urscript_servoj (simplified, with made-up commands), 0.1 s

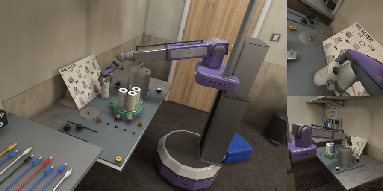R joints -11 76 214 23 -44 -39, 790 205 831, 0 0 -100, 79 61 0, 51, tips 15 13 122, 24 80 123, 6 80 123, -8 28 65, -17 31 57. Torso joints 705. Base. Camera 291 1534 1555, 13 -86 -49, -97 -22 14
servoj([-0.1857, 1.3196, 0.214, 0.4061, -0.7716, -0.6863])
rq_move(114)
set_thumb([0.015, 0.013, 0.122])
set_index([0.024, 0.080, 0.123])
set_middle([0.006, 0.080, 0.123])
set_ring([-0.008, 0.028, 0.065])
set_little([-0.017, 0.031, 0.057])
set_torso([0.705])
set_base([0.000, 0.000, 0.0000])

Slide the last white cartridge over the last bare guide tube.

servoj([-0.2062, 1.3768, 0.185, 0.3722, -0.8167, -0.6311])
rq_move(156)
set_thumb([0.017, 0.043, 0.114])
set_index([0.023, 0.065, 0.121])
set_middle([0.005, 0.061, 0.118])
set_ring([-0.008, 0.028, 0.063])
